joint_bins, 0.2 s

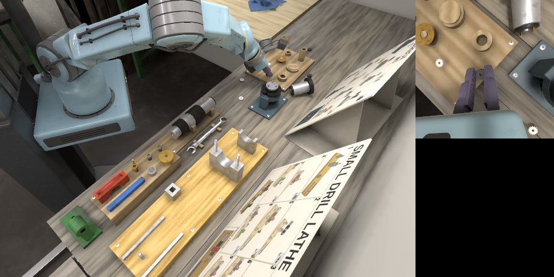R joints 45 62 58 108 72 -47 102, 675 -77 49, 63 -6 -77, -11 -99 -1, 14. Torso joints 494. Base. Camera 254 -739 636, 17 60 -78, 95 -30 -2

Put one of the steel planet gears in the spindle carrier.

139 111 130 138 139 131 129 36 128 128 128 128
